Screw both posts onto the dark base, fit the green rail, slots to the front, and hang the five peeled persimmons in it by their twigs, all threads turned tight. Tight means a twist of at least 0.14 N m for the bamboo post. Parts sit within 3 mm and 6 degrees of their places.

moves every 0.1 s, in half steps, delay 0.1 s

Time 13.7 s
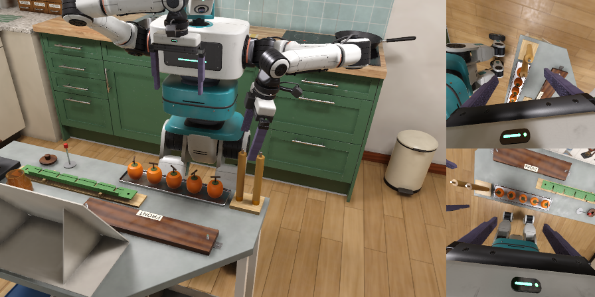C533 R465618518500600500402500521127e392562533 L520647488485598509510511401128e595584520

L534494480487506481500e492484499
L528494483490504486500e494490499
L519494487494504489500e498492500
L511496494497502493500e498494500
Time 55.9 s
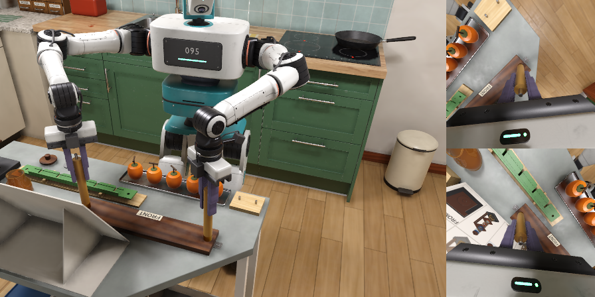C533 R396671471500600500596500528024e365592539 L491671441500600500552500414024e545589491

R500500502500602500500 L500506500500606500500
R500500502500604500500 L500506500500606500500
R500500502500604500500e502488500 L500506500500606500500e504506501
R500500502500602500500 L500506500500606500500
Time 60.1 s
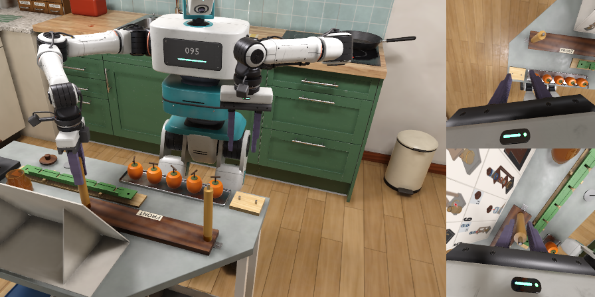C533 R396671471500600500480500598035e364594539 L515637467499600499400499500050e579577507

R500502500500484500500 L568512575504456499500
R500502502500560500500 L561512568504458501500
R500502500500596500500 L549510554502466500500
R500504500500596500500e502492498 L536506539502474498500
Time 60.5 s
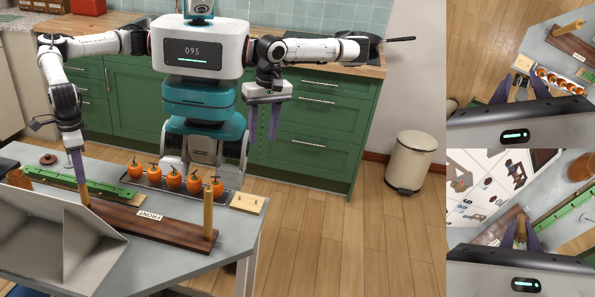C533 R396671471500600500465500594024e364595539 L530639483499600499406499467050e595583520

R500504502500560500490 L518502522502486498500
R500504502500522500500 L505502507
hold
hold
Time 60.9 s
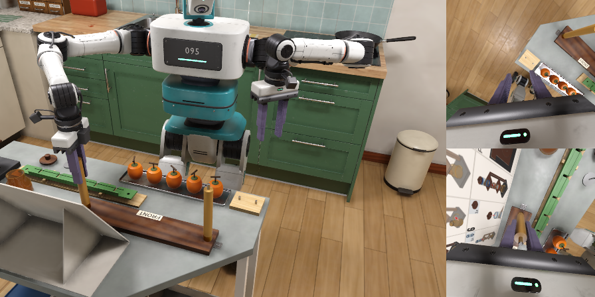C533 R396671471500600500511500599024e364594539 L534640489500600500411499455050e599585525

hold
hold
R500504502500542500500
R500504502500584500500
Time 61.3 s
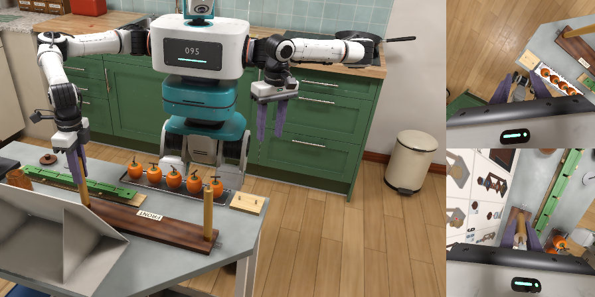C533 R396671471500600500515500599024e364594539 L534640489500600500410500456050e599585525

R500506502500600500500
R500506502500602500500
R500508502500604500500
R500508502500604500500e502492498
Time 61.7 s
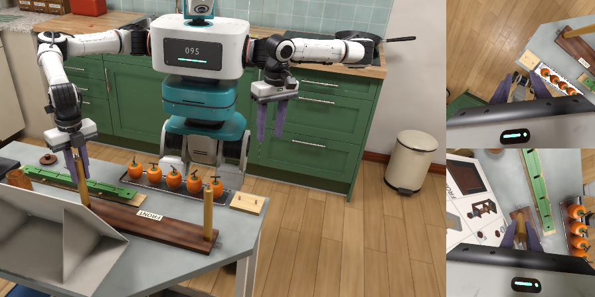C533 R396671471500600500578500562024e364594539 L534640489500600500410500456050e599585525

R500508502500602500500
R500508502500602500500
R500508502500602500500
R500508502500602500500
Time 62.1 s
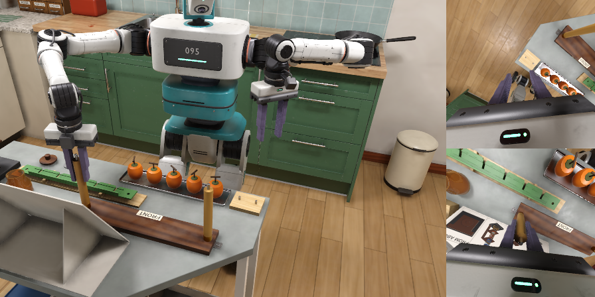C533 R396671471500600500599500490024e365592539 L534640489500600500410500456050e599585525

R500508502500604500500
R500508502500604500500e502492498
R500506500500604500500e505490497
R500506500500606500500
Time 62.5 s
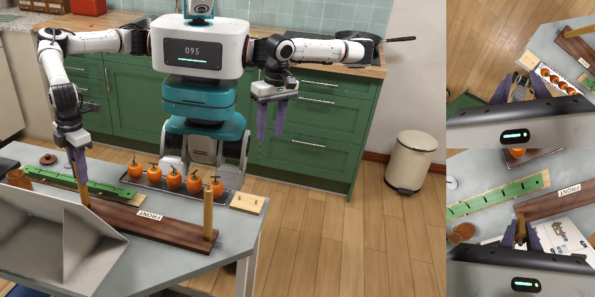C533 R396671471500600500565500424024e365591539 L534640489500600500410500456050e599585525

R498506500500604498500
R500504500500604498500
R498504502500606500500
R500504502500606500500
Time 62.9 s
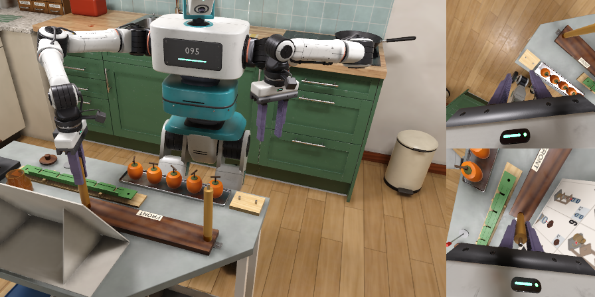C533 R396671471500600500493500400024e366590538 L534640489500600500410500456050e599585525

R498502502500606500500e504486499
R500502502500598500500
R500502502500562500500
hold
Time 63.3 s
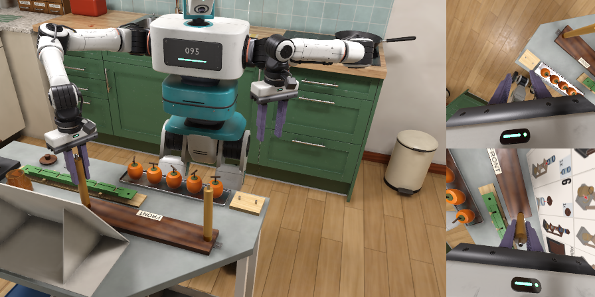C533 R396672471500600500429500429024e366588538 L534640489500600500410500456050e599585525

hold
R500502500500502500500
R500502500500502500526
hold
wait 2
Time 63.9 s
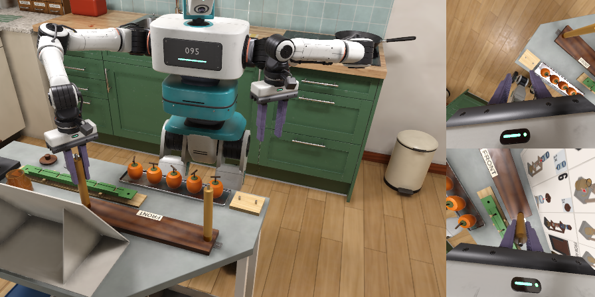C533 R396672471500600500427500432024e366587538 L534640489500600500410500456050e599585525

hold
hold
R500494500
R500476500
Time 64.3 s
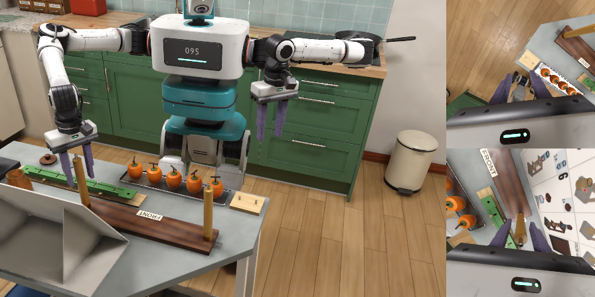C533 R396672471500600500426500432050e366588538 L534640489500600500410500456050e599585525

R500456500
R500442500
R502434500
R500434500
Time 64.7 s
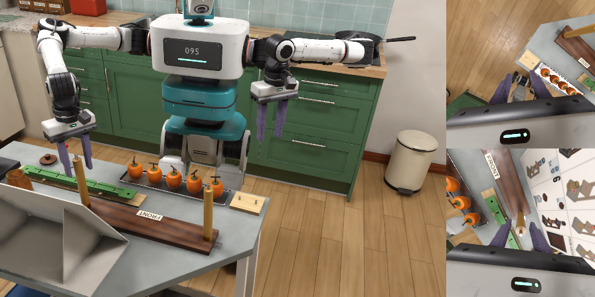C533 R396662471500600500426500432050e366584539 L534640489500600500410500456050e599585525

R500434500500500500514
R500432500500498500500
R500434502500496500500
R497444508502492500500
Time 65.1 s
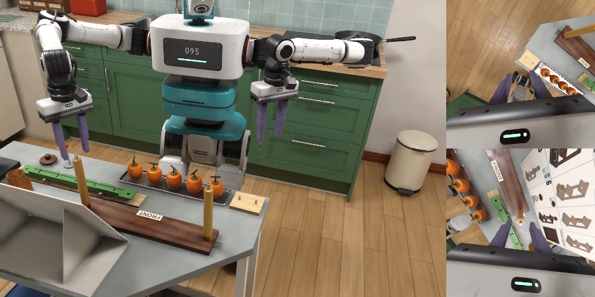C533 R396647471500600500427500432050e367578541 L534640489500600500410500456050e599585525

R491460515502488500500
R483496527500486500500
R477532539500484500500
R471564548500480500500
